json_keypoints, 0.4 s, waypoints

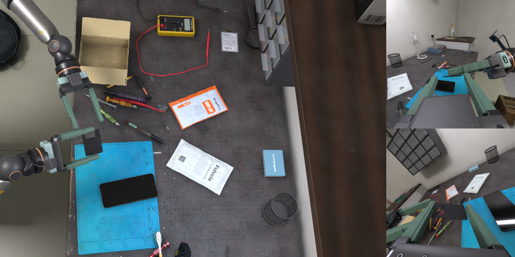R 617 -147 170, 88 40 -26, 17 -77 -61, 69. L 606 -90 191, 36 -91 -19, -92 -38 11, 61. Camera 652 -666 1574, 16 37 -91, 99 -5 16
{"right": {"points": [511.8, -195.4, 200.7, 609.7, -112.9, 196.9, 625.0, -181.8, 142.4]}, "left": {"points": [562.5, 19.1, 214.2, 568.4, -106.0, 195.2, 642.8, -74.9, 186.6]}}

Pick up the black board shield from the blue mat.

{"right": {"points": [518.5, -198.3, 228.4, 612.2, -111.8, 234.2, 627.2, -167.4, 169.2]}, "left": {"points": [562.3, 18.4, 208.7, 568.0, -106.5, 188.4, 642.4, -75.5, 180.3]}}
